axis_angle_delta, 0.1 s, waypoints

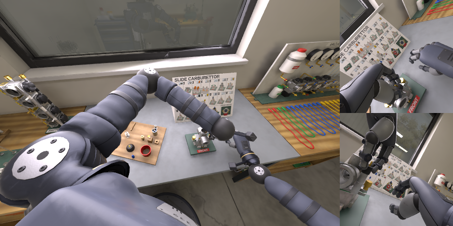R 566 -48 73, 50 51 -70, 63 34 70, 23, tips 15 28 124, 24 66 125, 6 66 126, -10 40 66, -21 39 60. L 486 23 127, 0 0 -100, -96 -27 0, 15, tips 15 -32 124, 23 -61 125, 6 -61 125, -10 -40 66, -22 -39 59. Base. Head 32 48. Camera 117 42 632, 56 36 -74, 54 -84 0

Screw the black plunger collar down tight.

right position: 0.0 0.0 -0.1; gripper: 2.4; thumb: -0.1 0.0 0.0; index: 0.0 0.1 0.0; middle: -0.1 0.0 0.0; ring: 0.0 0.0 0.0; little: 0.0 0.0 0.0
left position: 0.0 0.0 -0.1; rotation: 0.03 0.00 -1.00 2.0; gripper: 0.8; thumb: 0.0 -0.1 0.0; index: 0.0 0.3 0.0; middle: 0.0 0.4 0.0; ring: 0.0 -0.1 -0.1; little: 0.0 0.0 0.0
base: 0.0 0.0 0.0
head: -0.7 0.0
